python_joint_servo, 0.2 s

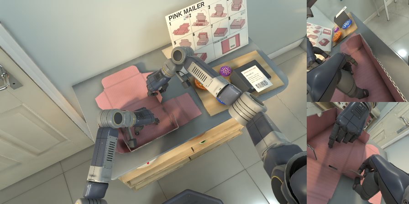R joints 19 62 -51 41 80 -78 -77, 618 -116 33, 4 1 -100, 11 99 1, 0, tips 18 37 106, 19 51 108, 6 44 68, -10 40 59, -21 40 54. L joints 17 48 -56 70 68 -76 -55, 502 -8 16, 1 0 -100, -1 100 0, 53, tips 15 0 124, 15 -92 125, 6 -44 73, -10 -40 65, -22 -40 59. Torso joints 551. Base. Camera 166 83 915, 43 -17 -89, -46 -88 -6
right.servo_j([0.325, 1.091, -0.895, 0.708, 1.389, -1.359, -1.337])
right.gripper.move(0.000)
right.move_thumb(0.018, 0.037, 0.106)
right.move_index(0.019, 0.051, 0.108)
right.move_middle(0.006, 0.044, 0.068)
right.move_ring(-0.010, 0.040, 0.059)
right.move_little(-0.021, 0.040, 0.054)
left.servo_j([0.289, 0.833, -0.980, 1.217, 1.191, -1.332, -0.963])
left.gripper.move(0.053)
left.move_thumb(0.015, 0.000, 0.124)
left.move_index(0.015, -0.092, 0.125)
left.move_middle(0.006, -0.044, 0.073)
left.move_ring(-0.010, -0.040, 0.065)
left.move_little(-0.022, -0.040, 0.059)
torso.move(0.551)
base.move(0.000, 0.000, 0.000)

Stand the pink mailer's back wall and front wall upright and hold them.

right.servo_j([0.481, 0.959, -0.939, 1.056, 1.277, -1.281, -1.261])
right.move_thumb(0.020, 0.054, 0.094)
right.move_index(0.024, 0.032, 0.093)
right.move_middle(0.006, 0.044, 0.066)
right.move_ring(-0.010, 0.041, 0.057)
right.move_little(-0.021, 0.041, 0.052)
left.servo_j([0.290, 0.812, -0.988, 1.191, 1.183, -1.314, -0.990])
left.gripper.move(0.049)
left.move_thumb(0.015, -0.003, 0.124)
left.move_index(0.015, -0.090, 0.126)
left.move_ring(-0.010, -0.040, 0.064)
left.move_little(-0.021, -0.040, 0.058)
torso.move(0.550)
